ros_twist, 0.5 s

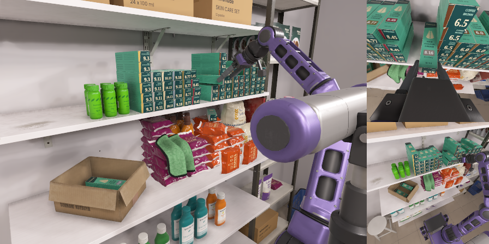R 479 -217 1500, 79 2 -61, 1 -100 -2, 43. Camera -149 511 1575, 75 -61 -26, -63 -78 -1

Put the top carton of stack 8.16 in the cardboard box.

twist: {linear: {x: -0.152, y: 0.000, z: -0.003}, angular: {x: 0.02, y: -0.22, z: 0.44}}
gripper: {position: 0.033}
